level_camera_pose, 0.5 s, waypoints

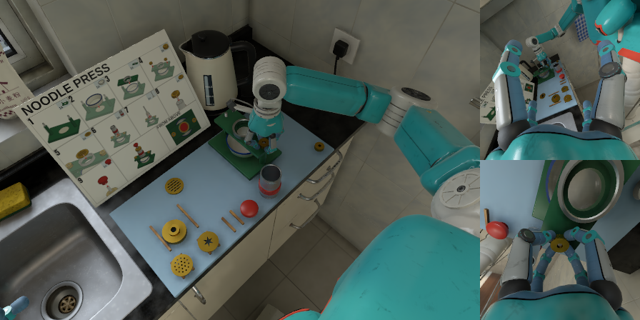R 52 664 492, 0 100 0, 92 0 38, 21, tips 0 -18 121, 17 0 122, 0 16 122, -17 0 121. L -253 429 23, 79 14 59, 60 -34 -73, 126, tips 0 73 123, 73 0 123, 0 -73 123, -73 0 123. Base. Camera 771, -1 83 55, 100 1 0
R513666373500600500592500538021t500500500i500500500m500500500r500500500 L437607256579514559560466427126t500500500i500500500m500500500r500500500 B500500500

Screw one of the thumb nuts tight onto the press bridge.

R513666373500600500566500575024t500499500i502500500m500501500r498500500
